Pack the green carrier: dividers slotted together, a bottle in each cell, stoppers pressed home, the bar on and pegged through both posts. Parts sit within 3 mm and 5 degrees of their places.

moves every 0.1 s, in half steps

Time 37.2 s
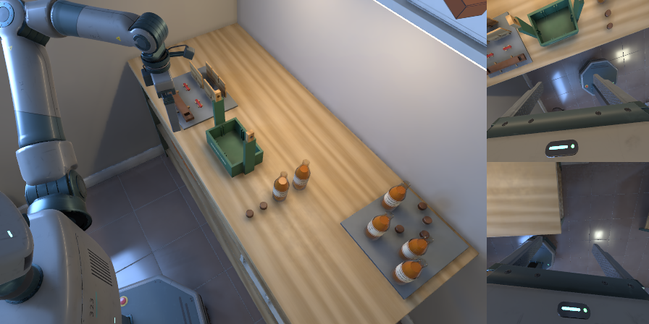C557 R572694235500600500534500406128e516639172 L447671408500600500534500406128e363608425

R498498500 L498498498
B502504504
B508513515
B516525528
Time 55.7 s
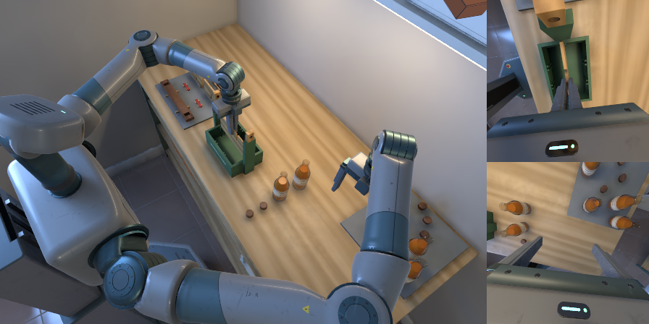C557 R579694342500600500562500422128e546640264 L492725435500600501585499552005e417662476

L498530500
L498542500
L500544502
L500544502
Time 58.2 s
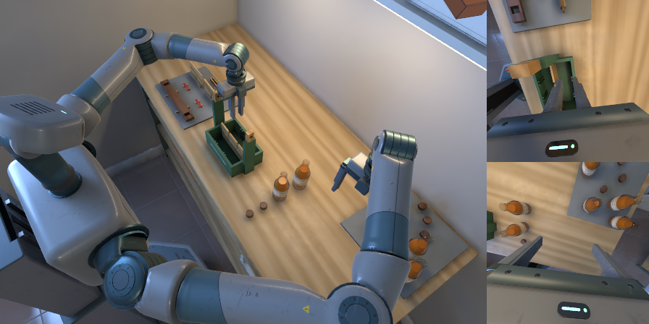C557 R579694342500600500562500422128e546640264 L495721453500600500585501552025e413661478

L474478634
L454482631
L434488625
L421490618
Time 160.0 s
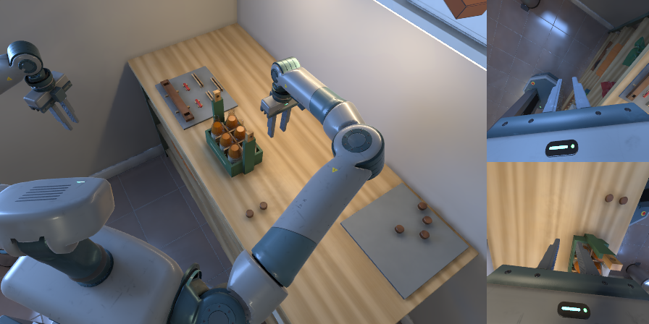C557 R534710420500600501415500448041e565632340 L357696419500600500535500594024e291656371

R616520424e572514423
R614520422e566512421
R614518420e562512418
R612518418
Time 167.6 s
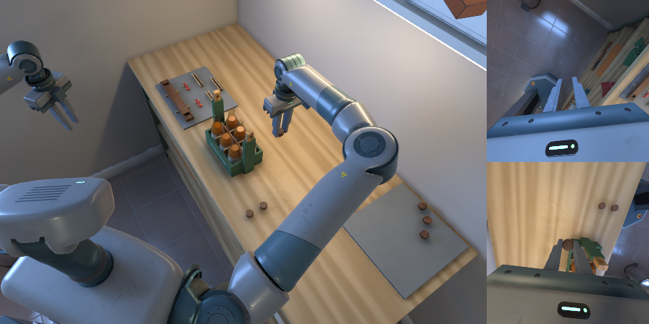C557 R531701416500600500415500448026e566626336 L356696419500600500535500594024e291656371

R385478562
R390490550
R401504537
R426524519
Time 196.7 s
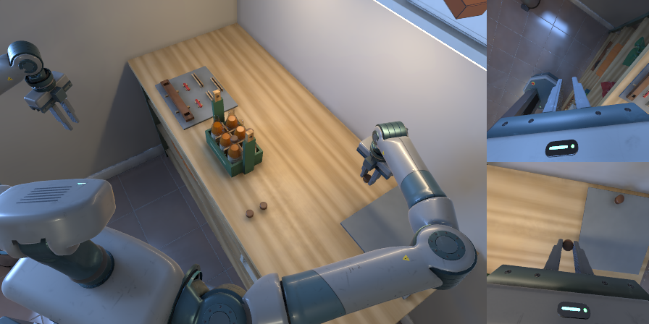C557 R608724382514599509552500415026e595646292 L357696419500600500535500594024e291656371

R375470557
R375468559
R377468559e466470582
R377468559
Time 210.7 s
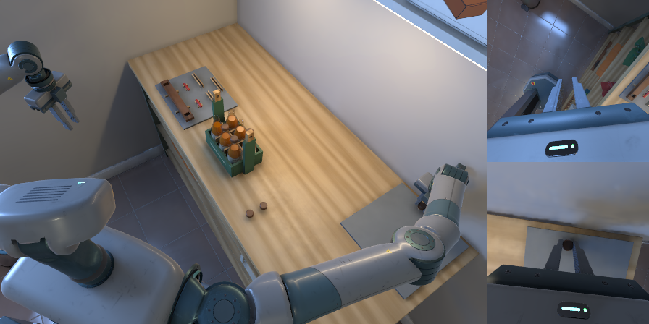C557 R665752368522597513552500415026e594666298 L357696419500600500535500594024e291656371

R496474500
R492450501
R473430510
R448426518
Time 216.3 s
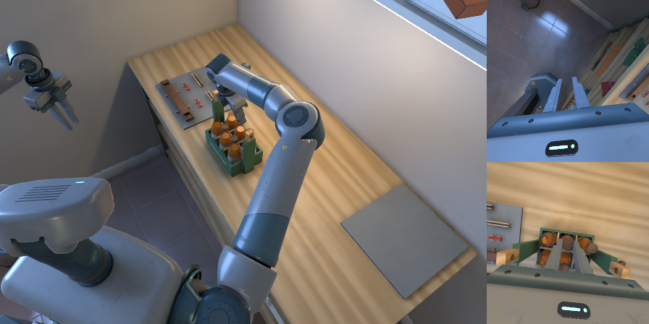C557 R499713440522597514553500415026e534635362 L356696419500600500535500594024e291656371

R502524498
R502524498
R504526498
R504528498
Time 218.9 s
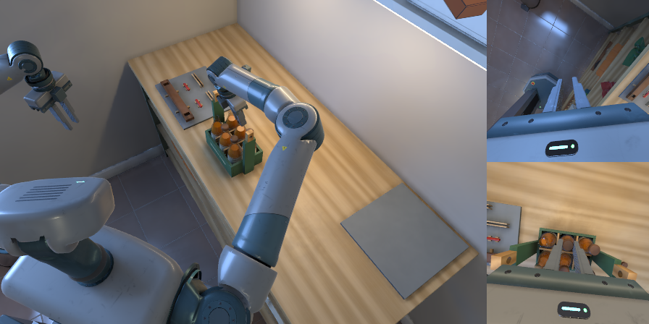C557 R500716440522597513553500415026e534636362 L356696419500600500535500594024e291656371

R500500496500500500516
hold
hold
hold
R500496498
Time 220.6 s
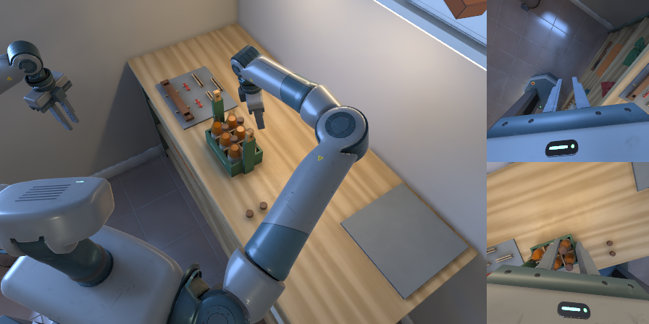C557 R516697423519598509508508401042e554623345 L357696419500600500535500594024e291656371

R546484389499546510500
R539486385499546512500
R535488382499548512500
R531490380499548512500
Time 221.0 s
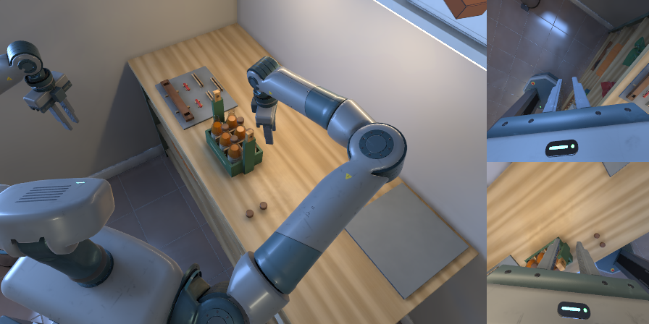C557 R525694402514599505476508403042e567620331 L356696419500600500535500594024e291656371

R529492378499548512500e563494410
R527492378499546514500e559496404
R525492376497546514500
R523492375497544516500
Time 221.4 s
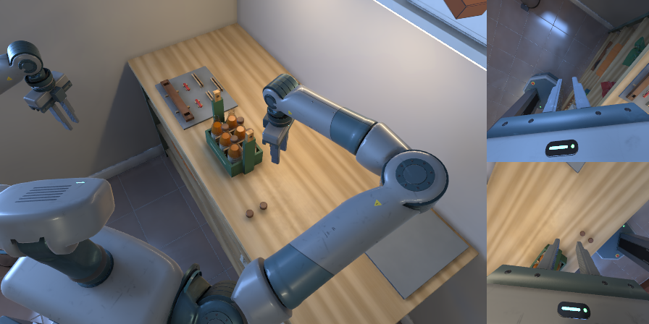C557 R530693382507600503450506414042e578619314 L356696419500600500535500594024e291656371

R523492377497540514500
R523492383497534512500
R520494399497522508500
R516494421e523510434
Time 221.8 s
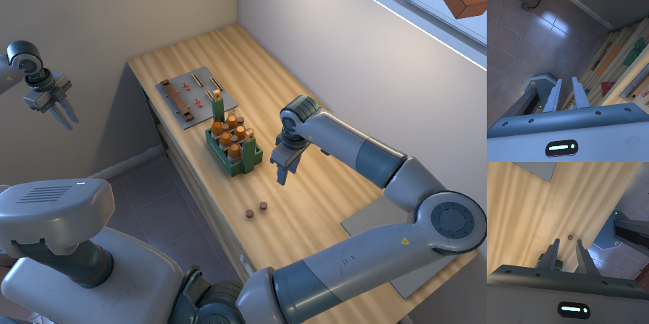C557 R533691362500600501433501426042e587622296 L357696419500600500535500594024e291656371

R510496451
hold
hold
hold
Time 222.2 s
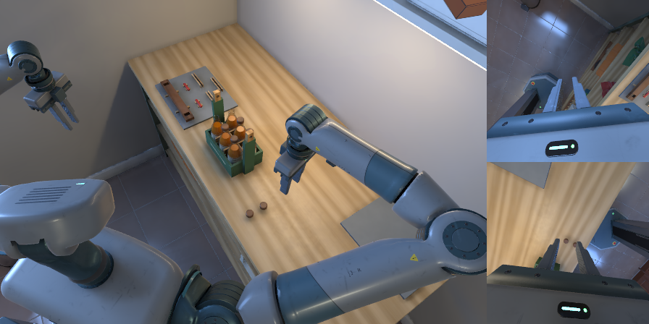C557 R535691357500600500432500427042e588622290 L357696419500600500535500594024e291656371

hold
hold
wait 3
R498500498
hold
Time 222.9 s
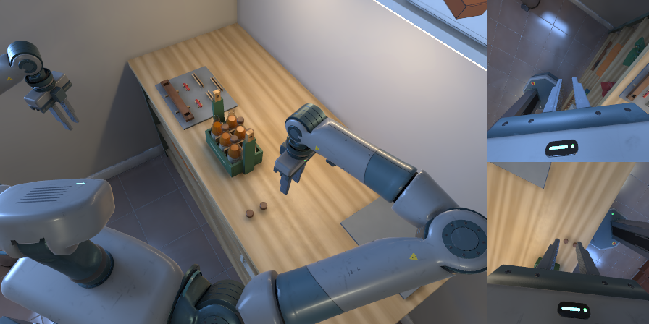C557 R535691357500600500432500427042e588622290 L357696419500600500535500594024e291656371

hold
hold
B500501499
B503506495
B509517487
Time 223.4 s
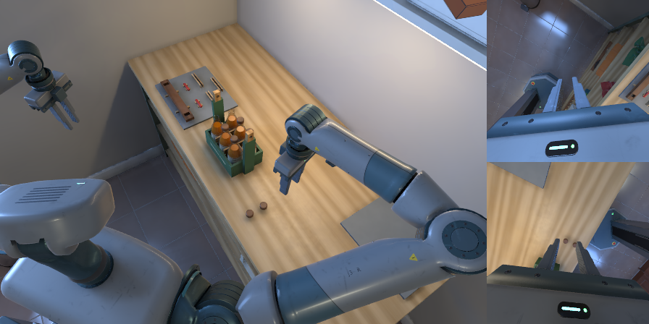C557 R535691356500600500431500427042e588622290 L357696420500600500536500593024e291656373

B515530477
L493504508498502500500 B520541469
B524548464
L494502502 B526552461
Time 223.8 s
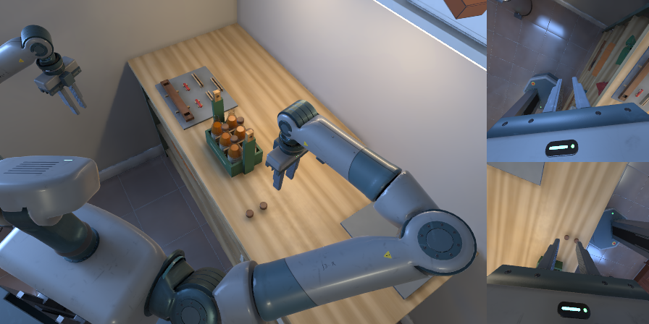C557 R529691361500600500425500434042e576622291 L358696440500600500545500590024e289656399

R500498496 L500498496500500500500 B527554459
R503498492500500500500 B527552459
B525547463
B520540469
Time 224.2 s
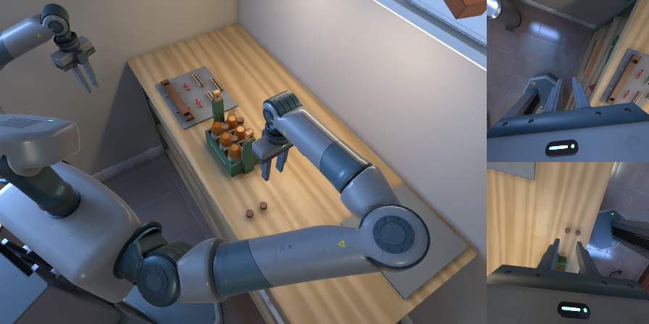C557 R523691367500600500419500442042e561622291 L361697464500600500554500584024e288656434

B515531476
B510519485
hold
hold
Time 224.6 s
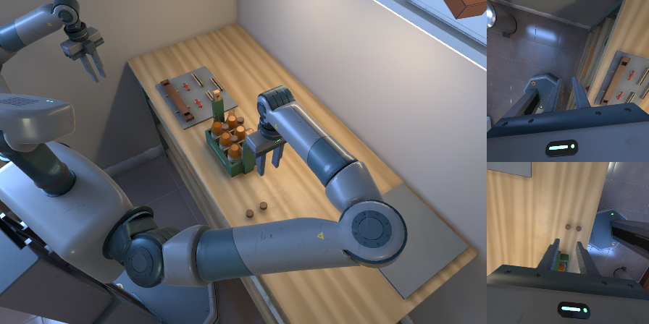C557 R520691371500600500415500447042e555623292 L364697478500600499559500581024e290656448

hold
hold
hold
hold
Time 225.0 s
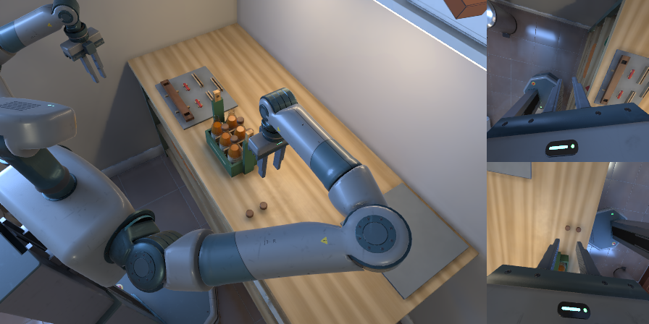C557 R520691370500600500415500447042e555622292 L365696477500600500559500581024e290656448

hold
hold
hold
hold
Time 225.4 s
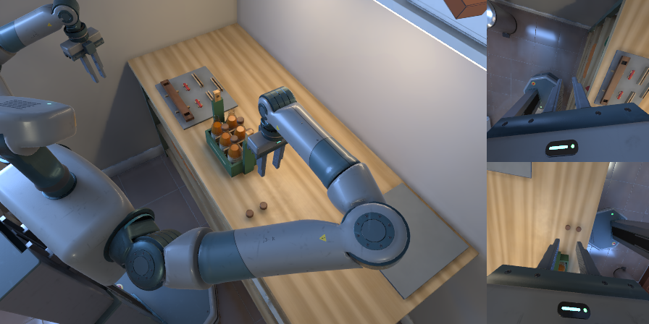C557 R520691370500600500415500447042e555622292 L365696477500600500559500581024e290656448

hold
R500502498
R500522498
R500548496
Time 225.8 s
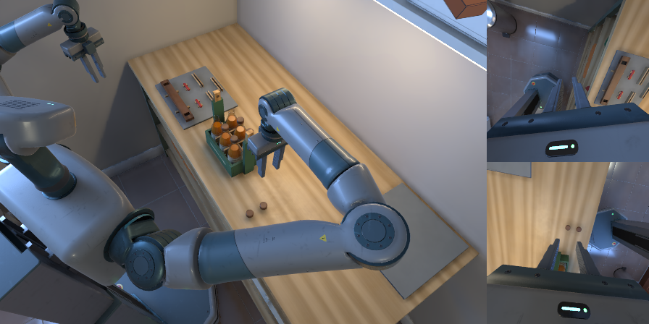C557 R520693370500600500415500447042e555623292 L365696477500600500559500581024e290656448

R502580496
R504604498e517546513
R502620498e517550517
R502626498e517554519
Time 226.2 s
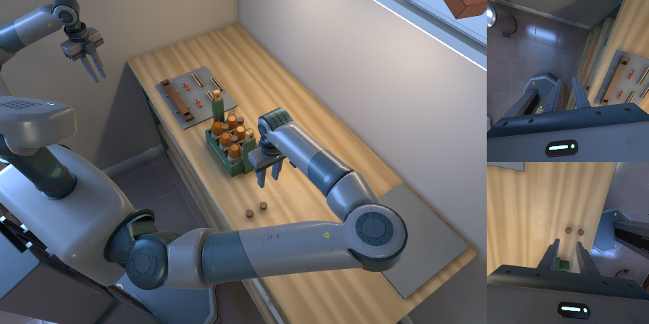C557 R521711370500600499415500447042e558630295 L365696477500600500559500581024e290656448

R502628496e516558521
R502628496e516560521
R502624498e514560525
R500616498e512560525
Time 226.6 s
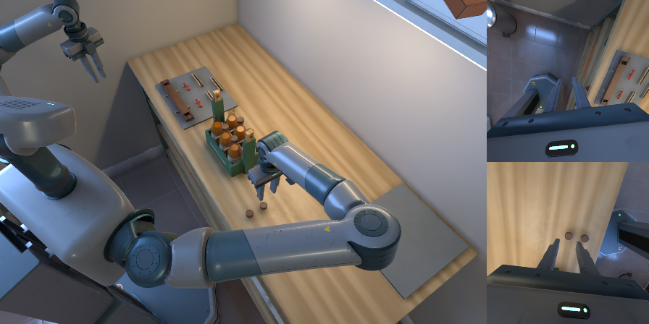C557 R521733370500600499415499447042e560640299 L365696477500600500559500581024e290656448

R500596498e508548523
R498570498
R500540498
R500518498
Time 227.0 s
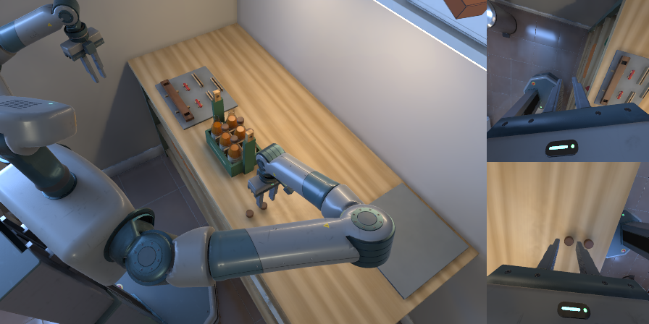C557 R521745370500600500415500447042e562647302 L365696477500600500559500581024e290656448

hold
hold
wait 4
R498498500
hold
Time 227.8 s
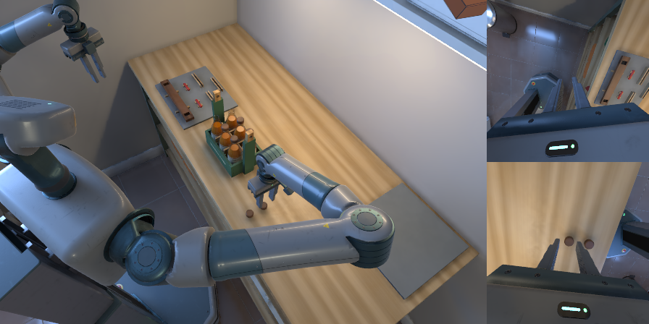C557 R521745370500600500415500447042e562647302 L365696477500600500559500581024e290656448

hold
hold
hold
R496518498
R492536495
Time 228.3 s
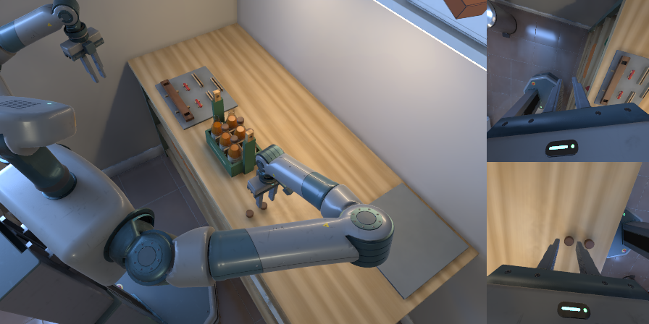C557 R521747370500600500415500447042e562647302 L365696477500600500559500581024e290656448

R492548495
R496546498
R498532498
hold
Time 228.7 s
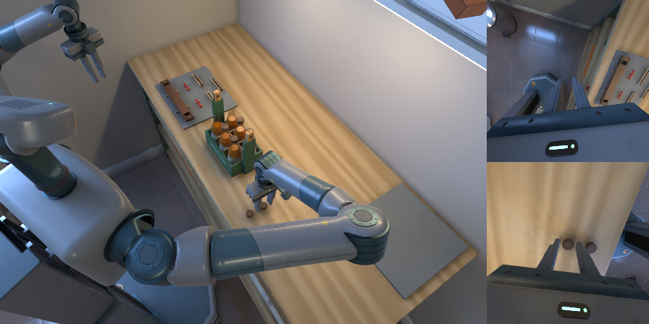C557 R520754370500600500415500447042e562652305 L365696477500600500559500581024e290656448

hold
hold
R500500498500500500460
R500500498500500500460
R500500498500500500460
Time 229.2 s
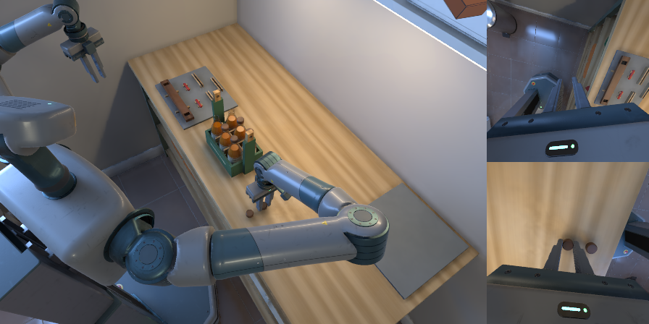C557 R520754370500600500415500447026e562652305 L365696477500600500559500581024e290656448

hold
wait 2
R500476498
R502450502e496470496
R506422521e494454504
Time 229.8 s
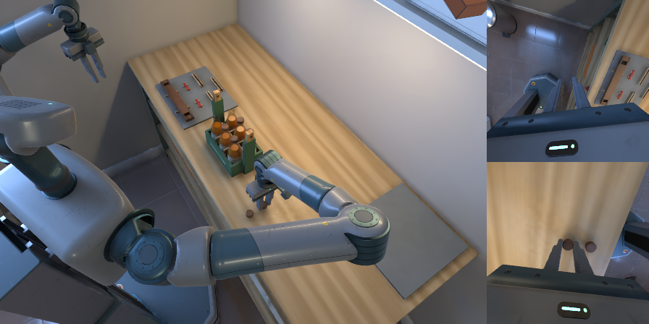C557 R520751371500600500415500447026e562651304 L365696477500600500559500581024e290656448

R511408541e491448519
R515402565e487446539
R520404582e484448553
R521410594e481450563
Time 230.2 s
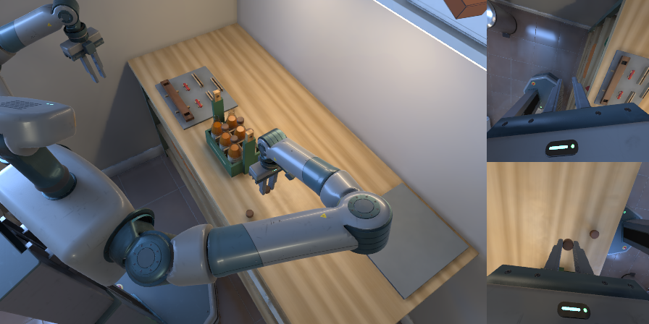C557 R523735380500600500415500447026e560641309 L365696477500600500559500581024e290656448

R523414600
R518416604
R516418606
R508422607
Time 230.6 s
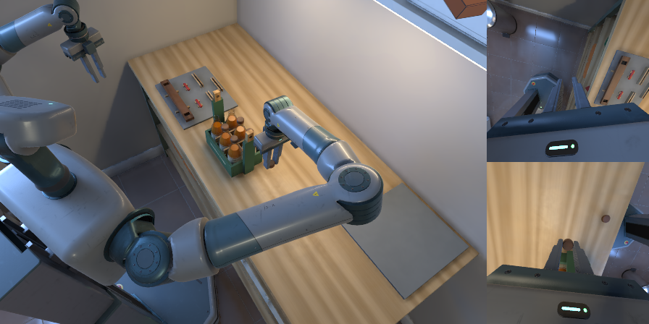C557 R526721398500600499415499447026e556634321 L365696477500600500559500581024e290656448

R500426608
R484430609e455468597
R468434610502502498500e446468602
R450442607e442474604
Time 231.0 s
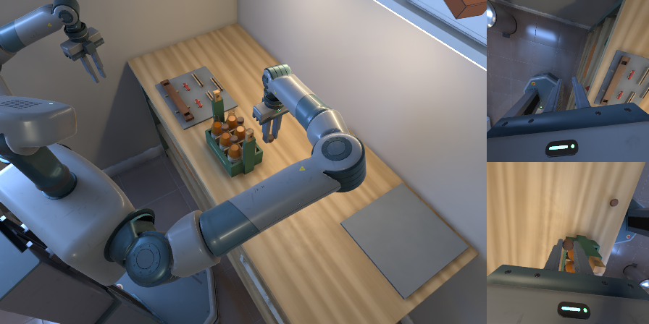C557 R524709417500600499415499447026e549629337 L365696477500600500559500581024e290656448

R434450601e436478603
R423458596e432482603
R415466594e428488601
R409474591e422494600
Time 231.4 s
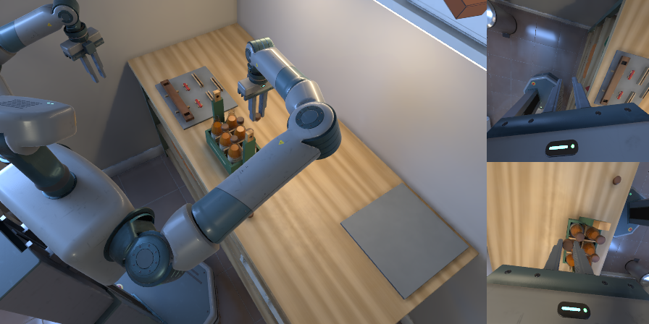C557 R512701435500600499415500448026e537625354 L365696477500600500559500581024e290656448

R405484587e421502596
R410498581e421510590
R419510570e430516579
R440528552
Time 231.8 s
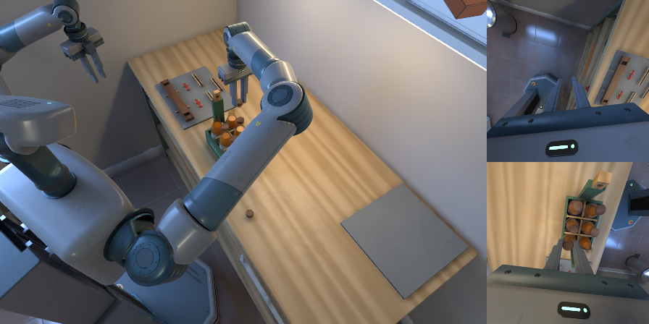C557 R496700450500600499415500448026e524625369 L365696477500600500559500581024e290656448

R462540531
R483546513
R494542502
R500528496
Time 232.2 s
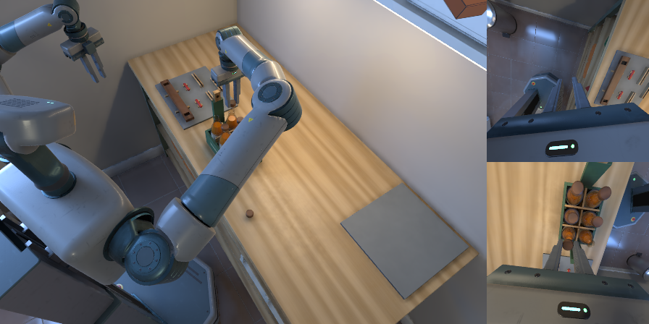C557 R491707454500600500415500448026e521630374 L365696477500600500559500581024e290656448

hold
hold
hold
hold
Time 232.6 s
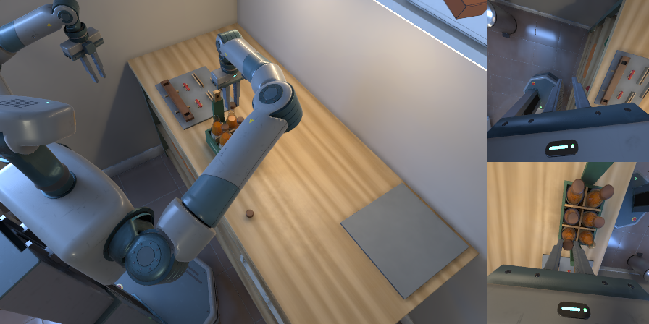C557 R491709454500600500415500448026e521630374 L365696477500600500559500581024e290656448

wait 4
R502498496
hold
hold
R496504496
R492512497
R492520497
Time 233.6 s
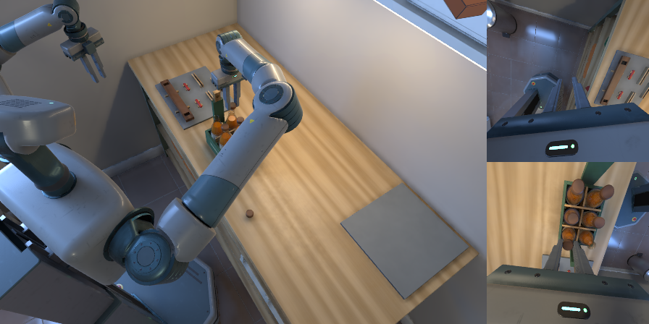C557 R491710454500600500415500448026e521631374 L365696477500600500559500581024e290656448

R496526498
R498528496
R500528496
R500526496
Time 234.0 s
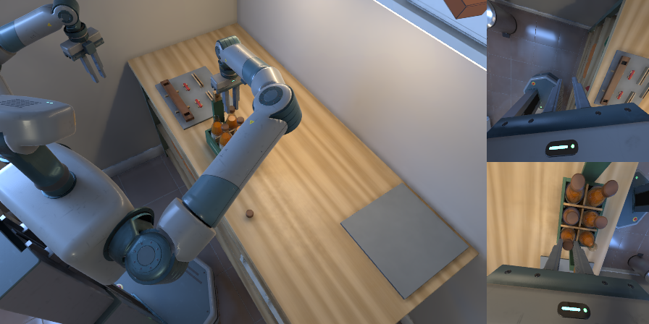C557 R490715454500600500415500448026e522633375 L365696477500600500559500581024e290656448

R500526496
R500528496
hold
hold
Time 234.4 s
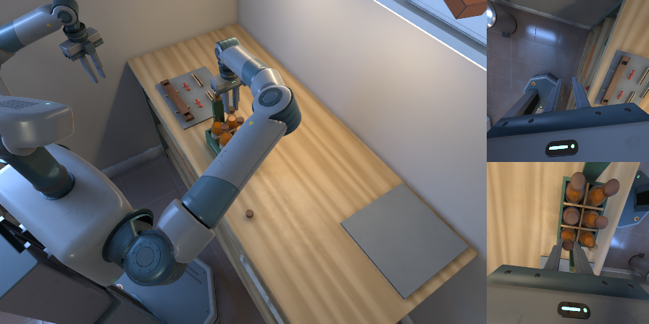C557 R490716454501600501415501448026e522634375 L364696477500600500559500581024e290656448

hold
hold
R500510496
R500500496
R500490496
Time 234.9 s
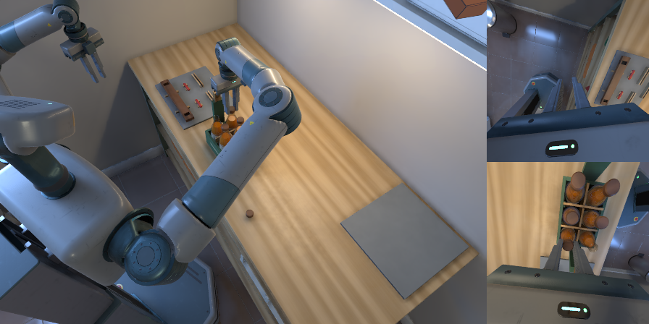C557 R490716454500600500415500448026e522634375 L365696477500600500559500581024e290656448

R500480496
R500478496
hold
hold
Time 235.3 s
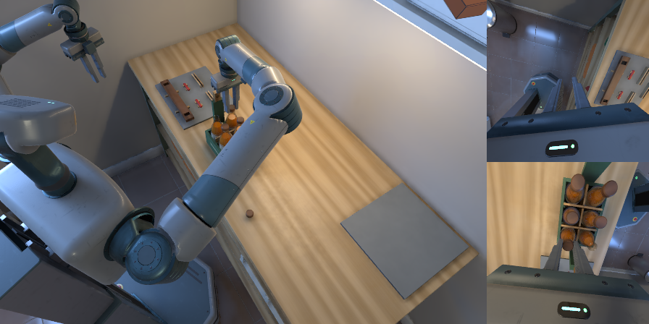C557 R490714454500600500415500448026e522633375 L365696477500600500559500581024e290656448

hold
hold
hold
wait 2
R500500496
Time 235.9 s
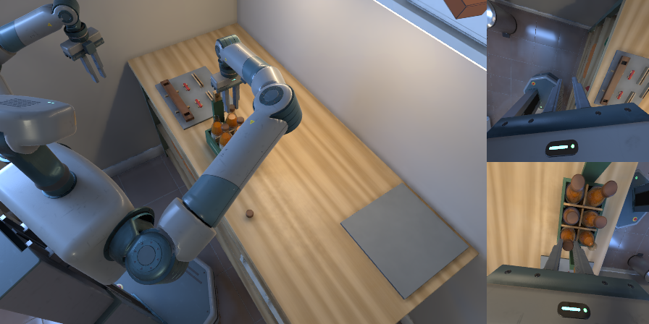C557 R490714454500600500415500448026e521633375 L365696477500600500559500581024e290656448

R500506498
R500510498
R500510498
R498506496
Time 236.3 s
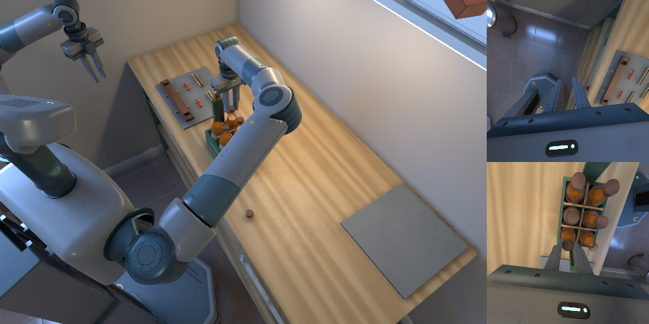C557 R490716454500600500415500448026e521634375 L365696477500600500559500581024e290656448

R498502496500500500516
hold
hold
hold
R500496496
